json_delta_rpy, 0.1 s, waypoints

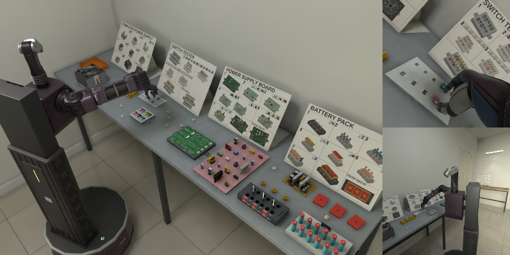R 577 -205 47, 0 0 -100, 94 -34 0, 13, tips 13 22 104, 13 58 106, 6 37 62, -8 34 55, -18 33 50. Base. Camera -810 -1262 1210, 67 39 -64, 46 -89 -6

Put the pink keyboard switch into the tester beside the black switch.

{"arm": {"position": {"x": 0.0, "y": 0.0, "z": -20.0}, "thumb": {"thumb_x": 0.1, "thumb_y": 0.0, "thumb_z": 0.0}, "index": {"index_x": -0.1, "index_y": 0.6, "index_z": -0.1}, "middle": {"middle_x": 0.0, "middle_y": 0.0, "middle_z": 0.1}, "ring": {"ring_x": 0.0, "ring_y": 0.0, "ring_z": -0.4}, "little": {"little_x": 0.1, "little_y": 0.0, "little_z": 0.0}}, "base": {"forward": -0.1, "left": 0.1, "turn_left": 0.0}}
